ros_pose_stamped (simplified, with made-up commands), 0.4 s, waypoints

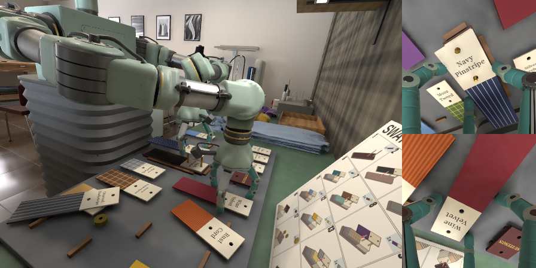R 603 -82 30, 0 0 -100, 0 100 0, 92, tips 0 -54 146, 47 27 147, -46 27 147. L 431 24 83, 0 0 -100, 0 -100 0, 75, tips 0 47 147, 38 -23 146, -38 -22 146. Base. Camera 693 -482 330, -39 86 -34, 90 44 8
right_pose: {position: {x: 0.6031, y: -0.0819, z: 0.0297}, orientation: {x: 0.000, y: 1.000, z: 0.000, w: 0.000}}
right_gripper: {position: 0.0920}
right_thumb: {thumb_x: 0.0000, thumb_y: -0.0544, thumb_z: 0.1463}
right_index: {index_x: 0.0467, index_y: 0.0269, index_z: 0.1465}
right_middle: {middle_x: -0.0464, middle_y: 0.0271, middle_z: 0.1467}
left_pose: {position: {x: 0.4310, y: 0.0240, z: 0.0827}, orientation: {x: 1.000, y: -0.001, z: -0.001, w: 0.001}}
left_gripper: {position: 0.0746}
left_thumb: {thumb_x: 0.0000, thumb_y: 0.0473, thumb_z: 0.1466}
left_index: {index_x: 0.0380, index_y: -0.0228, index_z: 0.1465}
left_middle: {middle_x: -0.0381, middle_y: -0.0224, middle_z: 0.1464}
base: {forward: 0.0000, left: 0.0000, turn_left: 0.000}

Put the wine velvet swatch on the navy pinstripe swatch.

right_pose: {position: {x: 0.6031, y: -0.0819, z: 0.0298}, orientation: {x: 0.001, y: 1.000, z: -0.001, w: 0.000}}
right_gripper: {position: 0.0921}
right_thumb: {thumb_x: 0.0000, thumb_y: -0.0545, thumb_z: 0.1461}
right_index: {index_x: 0.0471, index_y: 0.0270, index_z: 0.1465}
right_middle: {middle_x: -0.0468, middle_y: 0.0271, middle_z: 0.1467}
left_pose: {position: {x: 0.4305, y: 0.0246, z: 0.0678}, orientation: {x: 1.000, y: -0.001, z: -0.001, w: 0.001}}
left_gripper: {position: 0.0590}
left_thumb: {thumb_x: 0.0000, thumb_y: 0.0402, thumb_z: 0.1459}
left_index: {index_x: 0.0367, index_y: -0.0186, index_z: 0.1462}
left_middle: {middle_x: -0.0365, middle_y: -0.0175, middle_z: 0.1461}
base: {forward: 0.0002, left: 0.0001, turn_left: 0.000}
